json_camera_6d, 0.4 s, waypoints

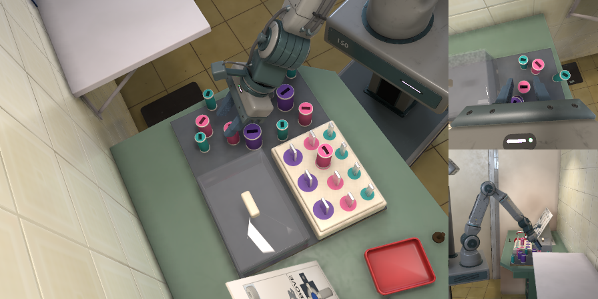R 5 -58 877, -42 52 74, -30 -85 42, 40. Camera 874, -13 -40 -91
{"arm": {"position": [0.005, -0.058, 0.877], "rotation": [-0.854, 0.046, -0.519, -0.304, -0.853, 0.424], "gripper": 0.040}}

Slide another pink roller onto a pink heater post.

{"arm": {"position": [0.011, -0.042, 0.911], "rotation": [-0.851, 0.041, -0.524, -0.303, -0.853, 0.426], "gripper": 0.040}}
